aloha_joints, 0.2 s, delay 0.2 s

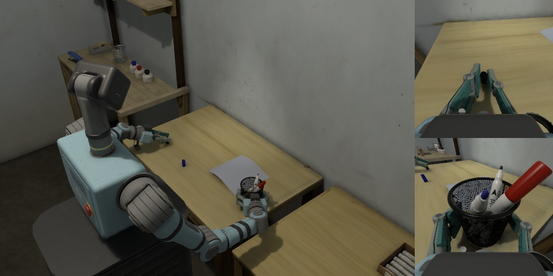R joints 26 -2 55 70 -52 -86, 554 -21 42, 55 76 -34, 81 -59 0, 86. L joints 13 46 46 111 -37 -80, 493 529 39, 86 -11 -49, -13 -99 0, 14. Torso joints 317. Camera -245 -869 1139, 47 67 -58, 80 -59 -3
[0.232, 0.799, 0.811, 1.940, -0.648, -1.399, 0.12, 0.461, -0.035, 0.954, 1.219, -0.911, -1.500, 0.72, 0.317]

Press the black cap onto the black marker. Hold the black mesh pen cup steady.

[0.168, 0.804, 1.192, 1.480, -0.656, -0.814, 0.00, 0.463, -0.035, 0.949, 1.220, -0.910, -1.502, 0.65, 0.317]
